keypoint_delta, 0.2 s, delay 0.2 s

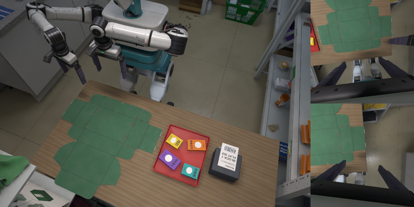R -436 841 724, 0 100 0, -81 0 58, 128. L -222 771 686, 0 100 0, -93 0 36, 128. Base. Camera 1004, -1 84 54, 100 1 0

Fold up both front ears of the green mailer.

R506529494472499528530500472 L536534474537500486462500515 B500500500
